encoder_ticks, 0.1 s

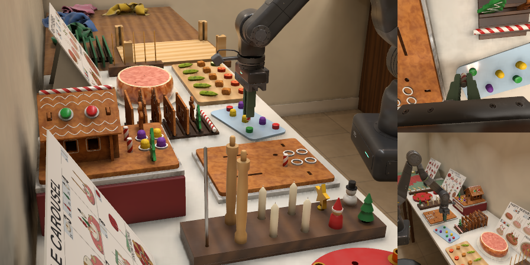R joints -8 34 104 0 43 -8, 471 -11 78, 0 0 -100, 27 -96 0, 10. Torso joints 435. Base. Camera 562 1266 580, 3 -91 -40, -100 -3 0
1961,2432,3226,2046,2532,1955,10,435,0,0,2048

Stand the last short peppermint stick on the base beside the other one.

1877,2403,3259,2051,2529,2036,9,435,0,0,2048
